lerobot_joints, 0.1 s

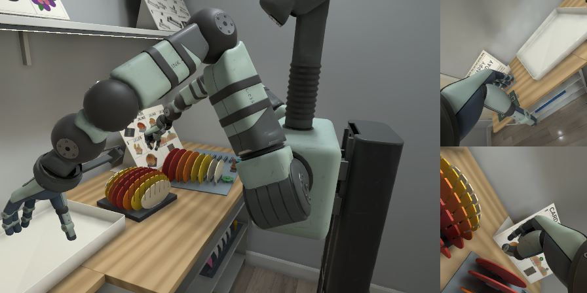R joints 131 17 -12 80 -1 -8 -19, 633 -413 180, 2 -18 -98, 99 -10 4, 4, tips 13 26 104, 14 49 104, 5 37 62, -8 34 55. L joints 154 -13 -58 122 -55 -10 -15, 440 349 298, 0 0 -100, -100 0 0, 81, tips 13 10 103, 18 -89 104, 3 -89 105, -11 -90 102. Torso joints 730. Base. Camera 49 712 607, 24 -92 -31, -96 -27 4
{"right_j1.pos": 130.9, "right_j2.pos": 16.9, "right_j3.pos": -12.2, "right_j4.pos": 80.0, "right_j5.pos": -0.7, "right_j6.pos": -8.3, "right_j7.pos": -18.6, "right_grip.pos": 5, "right_thumb_x.pos": 13.0, "right_thumb_y.pos": 26.0, "right_thumb_z.pos": 103.5, "right_index_x.pos": 13.6, "right_index_y.pos": 49.0, "right_index_z.pos": 104.4, "right_middle_x.pos": 5.1, "right_middle_y.pos": 36.6, "right_middle_z.pos": 62.0, "right_ring_x.pos": -8.3, "right_ring_y.pos": 33.8, "right_ring_z.pos": 55.0, "left_j1.pos": 154.2, "left_j2.pos": -12.8, "left_j3.pos": -57.6, "left_j4.pos": 121.9, "left_j5.pos": -54.9, "left_j6.pos": -9.8, "left_j7.pos": -14.5, "left_grip.pos": 100, "left_thumb_x.pos": 12.6, "left_thumb_y.pos": 10.3, "left_thumb_z.pos": 103.3, "left_index_x.pos": 17.7, "left_index_y.pos": -89.0, "left_index_z.pos": 104.3, "left_middle_x.pos": 3.4, "left_middle_y.pos": -89.5, "left_middle_z.pos": 105.3, "left_ring_x.pos": -10.5, "left_ring_y.pos": -90.1, "left_ring_z.pos": 102.1, "t1.pos": 730.2, "forward.pos": 0.0, "left.pos": 0.0, "turn_left.pos": 0.0}

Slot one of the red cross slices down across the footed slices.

{"right_j1.pos": 129.5, "right_j2.pos": 21.3, "right_j3.pos": -16.7, "right_j4.pos": 75.0, "right_j5.pos": -4.9, "right_j6.pos": -11.2, "right_j7.pos": -25.6, "right_grip.pos": 2, "right_thumb_x.pos": 13.0, "right_thumb_y.pos": 30.0, "right_thumb_z.pos": 102.5, "right_index_x.pos": 13.6, "right_index_y.pos": 46.0, "right_index_z.pos": 103.4, "right_middle_x.pos": 5.1, "right_middle_y.pos": 36.6, "right_middle_z.pos": 61.0, "right_ring_x.pos": -8.3, "right_ring_y.pos": 34.8, "right_ring_z.pos": 55.0, "left_j1.pos": 154.2, "left_j2.pos": -12.8, "left_j3.pos": -57.6, "left_j4.pos": 121.9, "left_j5.pos": -54.9, "left_j6.pos": -9.8, "left_j7.pos": -14.5, "left_grip.pos": 100, "left_thumb_x.pos": 12.6, "left_thumb_y.pos": 10.3, "left_thumb_z.pos": 103.3, "left_index_x.pos": 17.7, "left_index_y.pos": -89.0, "left_index_z.pos": 104.3, "left_middle_x.pos": 3.4, "left_middle_y.pos": -89.5, "left_middle_z.pos": 105.3, "left_ring_x.pos": -10.5, "left_ring_y.pos": -90.1, "left_ring_z.pos": 102.1, "t1.pos": 730.2, "forward.pos": -0.1, "left.pos": -0.2, "turn_left.pos": 0.0}
